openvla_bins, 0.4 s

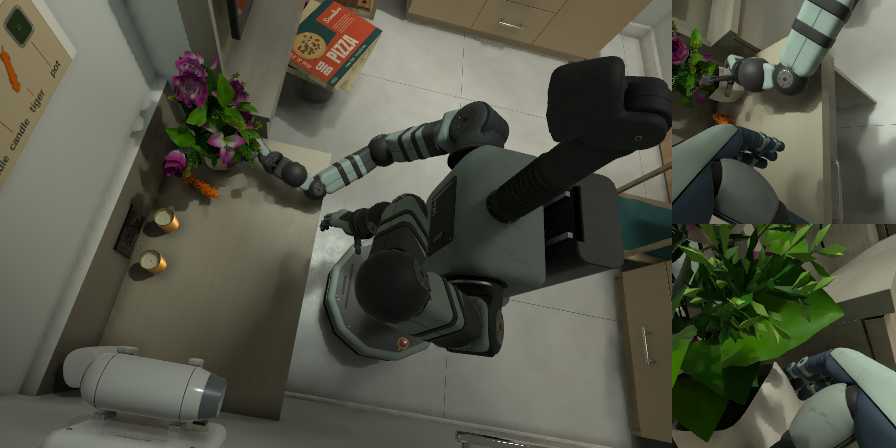R -293 -214 1052, -99 8 11, -4 -94 34, 81, tips 13 -13 102, 17 87 105, 3 81 105, -11 79 102. L 19 32 899, -10 61 79, 68 62 -39, 81, tips 13 10 103, 18 -89 104, 3 -89 105, -11 -90 102. Base. Camera 1007, 14 -34 -93

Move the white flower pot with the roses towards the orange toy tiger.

123 128 127 128 127 126 206 128 156 131 128 114 131 128 119 128 128 125 128 128 128 128 128 128 128 255 128 128 128 128 128 128 128 128 128 128 128 128 128 128 128
